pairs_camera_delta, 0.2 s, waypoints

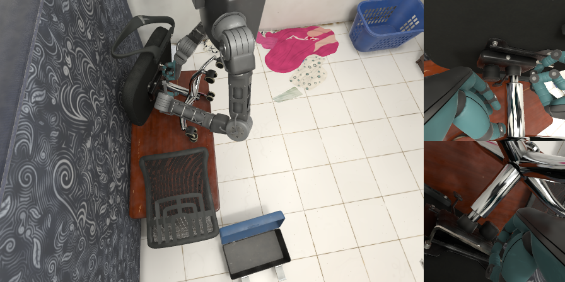R -264 -354 1309, -94 15 31, 31 74 60, 0, tips 18 38 106, 19 51 108, 7 45 63, -10 43 56. L -200 -248 1302, 52 -33 79, 83 -3 -56, 22, tips 15 -28 124, 21 -66 126, 4 -66 125, -12 -66 122. Base. Camera 1839, 1 -34 -94

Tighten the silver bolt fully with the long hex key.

R: position x=-3 y=-7 z=-6 rotation rx=-5.2 ry=+0.7 rz=+1.8 thumb thumb_x=+3 thumb_y=+18 thumb_z=-12 index index_x=+3 index_y=-15 index_z=-12 middle middle_x=+0 middle_y=+0 middle_z=+1 ring ring_x=+0 ring_y=+0 ring_z=+0 | L: position x=+0 y=-1 z=+0 grip=-1 thumb thumb_x=+0 thumb_y=+0 thumb_z=+0 index index_x=+0 index_y=+0 index_z=+0 middle middle_x=+0 middle_y=+0 middle_z=-1 ring ring_x=+0 ring_y=+1 ring_z=+0 | base forward=+0 left=+0 turn_left=+0.0
